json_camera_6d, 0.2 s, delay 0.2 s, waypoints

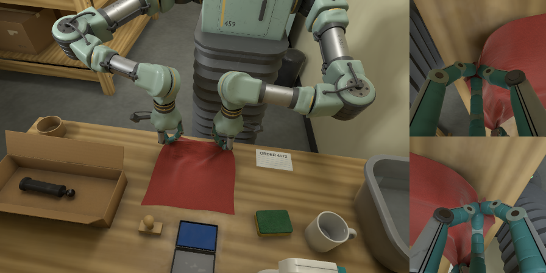R -123 13 786, -6 65 76, 33 -70 63, 0, tips 0 -3 145, 8 8 146, -6 3 140. L 66 27 787, -6 65 76, 18 75 -63, 2, tips 0 7 146, 10 -5 145, -7 -6 146. Camera 676, 6 -65 -75
{"right": {"position": [-0.123, 0.013, 0.786], "rotation": [-0.940, -0.290, 0.177, 0.335, -0.700, 0.631], "gripper": 0.000, "thumb": [0.000, -0.003, 0.145], "index": [0.008, 0.008, 0.146], "middle": [-0.006, 0.003, 0.140]}, "left": {"position": [0.066, 0.027, 0.787], "rotation": [0.982, -0.099, 0.162, 0.180, 0.752, -0.634], "gripper": 0.002, "thumb": [0.000, 0.007, 0.146], "index": [0.010, -0.005, 0.145], "middle": [-0.007, -0.006, 0.146]}}

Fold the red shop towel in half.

{"right": {"position": [-0.118, -0.014, 0.755], "rotation": [-0.941, -0.290, 0.176, 0.333, -0.697, 0.634], "gripper": 0.032, "thumb": [0.000, 0.024, 0.124], "index": [-0.026, -0.015, 0.112], "middle": [0.015, -0.009, 0.122]}, "left": {"position": [0.070, 0.001, 0.757], "rotation": [0.982, -0.099, 0.162, 0.181, 0.752, -0.634], "gripper": 0.036, "thumb": [0.000, -0.021, 0.124], "index": [-0.023, 0.014, 0.115], "middle": [0.027, 0.015, 0.112]}}
